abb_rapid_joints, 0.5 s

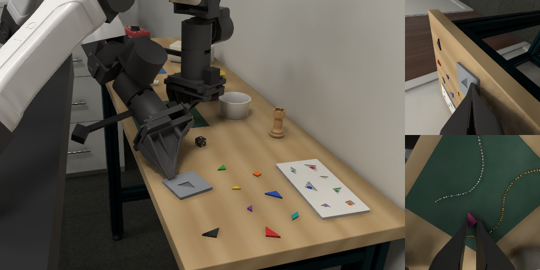R joints 45 58 54 68 90 96, 383 77 817, -1 -2 -100, 78 62 -1, 13. L joints 54 40 122 -38 88 86, 326 -155 813, 46 -70 -55, -26 48 -84, 0. Camera 229 -778 1185, 21 88 -43, 97 -22 3
T_ROB_R: MoveAbsJ [44.5,58.1,54.4,68.4,90.4,95.8], vmax, fine, tool0;
T_ROB_R: g_MoveTo 13.3;
T_ROB_L: MoveAbsJ [54.3,40.0,121.7,-38.5,87.8,85.7], vmax, fine, tool0;
T_ROB_L: g_MoveTo 0.0;

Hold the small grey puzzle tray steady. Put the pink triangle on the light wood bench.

T_ROB_R: MoveAbsJ [44.5,58.1,54.7,68.0,90.4,95.8], vmax, fine, tool0;
T_ROB_R: g_MoveTo 25.2;
T_ROB_L: g_MoveTo 0.5;
